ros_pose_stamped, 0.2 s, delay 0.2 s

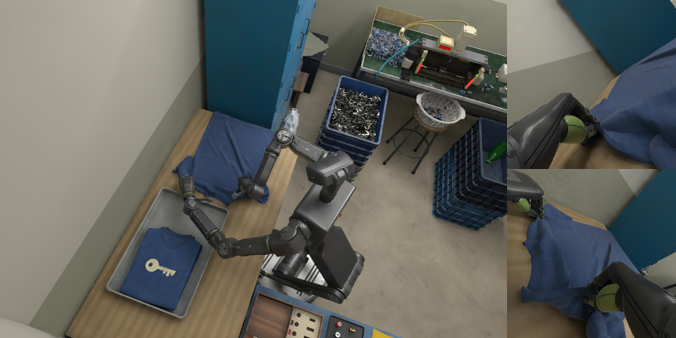R 426 32 863, 7 -5 -100, 84 -54 9, 0, tips 15 41 125, 22 53 126, 3 47 125, -12 47 121, -28 49 109. L 692 153 827, 46 -41 -79, -58 53 -62, 0, tips 12 -43 124, 22 -49 125, 3 -52 126, -12 -47 122, -28 -48 109. Base. Camera -26 813 2490, 25 -48 -84, -81 -58 9
right_pose: {position: {x: 0.4255, y: 0.0324, z: 0.8634}, orientation: {x: 0.876, y: 0.479, z: 0.020, w: 0.040}}
right_gripper: {position: 0.0000}
right_thumb: {thumb_x: 0.0152, thumb_y: 0.0413, thumb_z: 0.1253}
right_index: {index_x: 0.0217, index_y: 0.0528, index_z: 0.1264}
right_middle: {middle_x: 0.0031, middle_y: 0.0473, middle_z: 0.1255}
right_ring: {ring_x: -0.0122, ring_y: 0.0471, ring_z: 0.1211}
right_little: {little_x: -0.0277, little_y: 0.0486, little_z: 0.1093}
left_pose: {position: {x: 0.6919, y: 0.1526, z: 0.8269}, orientation: {x: -0.383, y: 0.864, z: -0.299, w: 0.134}}
left_gripper: {position: 0.0000}
left_thumb: {thumb_x: 0.0119, thumb_y: -0.0429, thumb_z: 0.1244}
left_index: {index_x: 0.0220, index_y: -0.0490, index_z: 0.1253}
left_middle: {middle_x: 0.0029, middle_y: -0.0524, middle_z: 0.1259}
left_ring: {ring_x: -0.0123, ring_y: -0.0465, ring_z: 0.1219}
left_little: {little_x: -0.0278, little_y: -0.0484, little_z: 0.1089}
base: {forward: 0.0000, left: 0.0000, turn_left: 0.000}

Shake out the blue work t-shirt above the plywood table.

right_pose: {position: {x: 0.4484, y: 0.0511, z: 0.8317}, orientation: {x: 0.876, y: 0.480, z: 0.023, w: 0.040}}
right_thumb: {thumb_x: 0.0200, thumb_y: 0.0769, thumb_z: 0.1061}
right_index: {index_x: 0.0182, index_y: 0.0293, index_z: 0.1159}
right_middle: {middle_x: 0.0047, middle_y: 0.0384, middle_z: 0.1205}
left_pose: {position: {x: 0.7062, y: 0.1644, z: 0.8259}, orientation: {x: -0.383, y: 0.864, z: -0.298, w: 0.135}}
left_thumb: {thumb_x: 0.0195, thumb_y: -0.0771, thumb_z: 0.1066}
left_index: {index_x: 0.0184, index_y: -0.0292, index_z: 0.1159}
left_middle: {middle_x: 0.0047, middle_y: -0.0408, middle_z: 0.1199}
base: {forward: 0.0000, left: -0.0002, turn_left: 0.000}
